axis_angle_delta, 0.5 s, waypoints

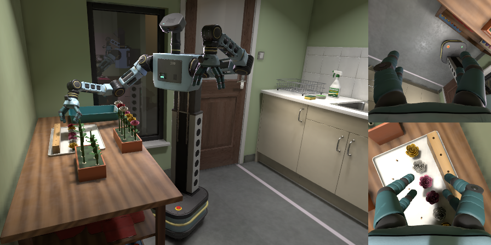R 612 -353 138, 43 32 -85, 59 -80 0, 55, tips 19 -36 131, 19 36 131, -19 35 131, -19 -36 131. L 406 450 418, 0 0 -100, 0 -100 0, 112, tips 19 66 131, 19 -66 131, -19 -66 131, -19 66 131. Base. Camera 1405 1003 578, -79 -54 -29, -57 82 3

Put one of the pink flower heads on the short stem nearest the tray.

right position: -1.9 -2.6 -5.3; rotation: 0.00 0.01 1.00 7.6; gripper: 5.6; thumb: 0.0 0.0 0.0; index: 0.0 0.0 0.0; middle: 0.0 0.0 0.0; ring: 0.0 0.0 0.0
left position: 0.0 0.0 0.0; rotation: 0.99 -0.01 -0.14 0.1
base: 0.0 0.0 0.0
